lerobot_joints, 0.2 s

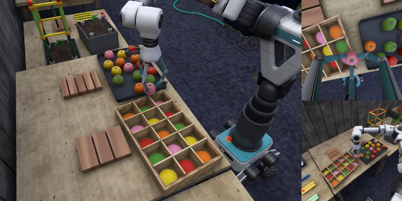R joints 121 54 -110 97 -78 87 3, 553 -243 113, 1 0 -100, -79 -61 0, 40, tips 0 -26 199, 22 13 199, -24 13 199. Torso joints 241. Base. Camera 927 348 736, -38 -59 -71, -84 54 1
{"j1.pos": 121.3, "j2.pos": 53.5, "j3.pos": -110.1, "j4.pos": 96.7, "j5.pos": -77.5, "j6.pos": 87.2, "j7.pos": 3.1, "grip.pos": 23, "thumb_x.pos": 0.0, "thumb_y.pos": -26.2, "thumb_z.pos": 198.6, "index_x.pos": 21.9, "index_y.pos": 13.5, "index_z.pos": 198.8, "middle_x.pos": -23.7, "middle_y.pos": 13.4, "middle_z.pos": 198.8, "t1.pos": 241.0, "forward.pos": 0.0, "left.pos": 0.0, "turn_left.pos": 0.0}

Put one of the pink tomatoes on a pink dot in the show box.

{"j1.pos": 120.4, "j2.pos": 51.6, "j3.pos": -111.0, "j4.pos": 102.4, "j5.pos": -77.6, "j6.pos": 84.0, "j7.pos": 6.2, "grip.pos": 14, "thumb_x.pos": 0.0, "thumb_y.pos": -18.1, "thumb_z.pos": 197.4, "index_x.pos": 11.2, "index_y.pos": 8.1, "index_z.pos": 195.8, "middle_x.pos": -12.8, "middle_y.pos": 7.3, "middle_z.pos": 196.1, "t1.pos": 240.1, "forward.pos": 0.0, "left.pos": -0.1, "turn_left.pos": 0.0}
